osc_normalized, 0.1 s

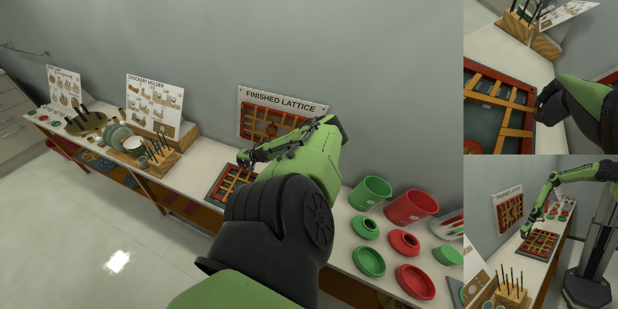R 268 -614 82, -1 -10 -99, 94 -35 3, 7, tips 15 35 124, 24 58 125, 6 56 126, -10 37 63. Base. Head -65 48. Camera 85 -72 804, 28 -61 -74, -91 -42 0

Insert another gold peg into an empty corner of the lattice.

[0.000, 0.000, 0.000, 0.000, 0.000, 0.000, 1.00, 0.000, 0.000, 0.000, 0.000, 0.000, 0.000, 0.000, 0.000, 0.000, 0.000, 0.000, 0.000, 0.132, 0.000, 0.001, 0.000, 0.000]
